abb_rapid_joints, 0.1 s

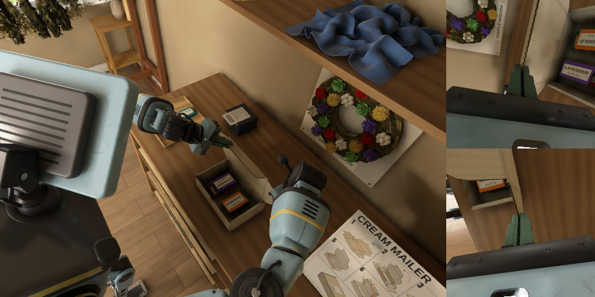R joints 125 28 -102 61 116 -77 -60, 646 -177 190, 3 32 -95, 100 -1 3, 2. L joints 109 32 -79 110 42 -69 -16, 607 47 251, 76 -31 -57, -60 0 -80, 2. Torso joints 427. Base. Camera 250 -404 946, 37 50 -78, 82 -57 3
T_ROB_R: MoveAbsJ [124.6,27.7,-101.7,60.6,116.3,-77.1,-59.6], vmax, fine, tool0;
T_ROB_R: g_MoveTo 2.1;
T_ROB_L: MoveAbsJ [109.2,31.6,-78.6,109.8,42.5,-68.6,-16.4], vmax, fine, tool0;
T_ROB_L: g_MoveTo 2.4;
Set_torso [427.2];
Set_base [0.0,0.0,0.0];

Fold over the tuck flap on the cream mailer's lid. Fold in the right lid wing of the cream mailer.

T_ROB_R: MoveAbsJ [124.5,27.6,-101.6,60.1,116.6,-77.5,-59.8], vmax, fine, tool0;
T_ROB_R: g_MoveTo 0.0;
T_ROB_L: MoveAbsJ [103.5,33.3,-81.8,116.1,19.4,-66.9,-9.7], vmax, fine, tool0;
T_ROB_L: g_MoveTo 1.1;
Set_base [0.0,0.1,0.0];
